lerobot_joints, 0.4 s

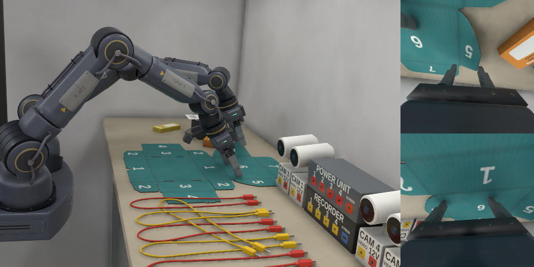R joints -25 46 -17 78 -20 35 23, 649 -103 18, 47 1 -88, -3 100 0, 100. L joints -11 61 16 42 -41 64 28, 720 67 52, 39 -4 -92, -2 100 -5, 51. Torso joints 405. Base. Camera 234 -1405 466, 22 94 -25, 97 -21 7
{"right_j1.pos": -25.1, "right_j2.pos": 46.0, "right_j3.pos": -17.5, "right_j4.pos": 78.1, "right_j5.pos": -19.9, "right_j6.pos": 35.2, "right_j7.pos": 22.9, "right_grip.pos": 91, "left_j1.pos": -10.9, "left_j2.pos": 61.0, "left_j3.pos": 16.4, "left_j4.pos": 42.3, "left_j5.pos": -41.1, "left_j6.pos": 64.4, "left_j7.pos": 28.2, "left_grip.pos": 46, "t1.pos": 404.7, "forward.pos": 0.0, "left.pos": 0.0, "turn_left.pos": 0.0}

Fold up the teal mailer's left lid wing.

{"right_j1.pos": -23.9, "right_j2.pos": 47.3, "right_j3.pos": -16.8, "right_j4.pos": 78.1, "right_j5.pos": -19.5, "right_j6.pos": 34.7, "right_j7.pos": 22.0, "right_grip.pos": 91, "left_j1.pos": -2.6, "left_j2.pos": 59.6, "left_j3.pos": 21.4, "left_j4.pos": 45.8, "left_j5.pos": -34.7, "left_j6.pos": 61.0, "left_j7.pos": 22.4, "left_grip.pos": 41, "t1.pos": 403.4, "forward.pos": 0.0, "left.pos": -0.2, "turn_left.pos": 0.0}
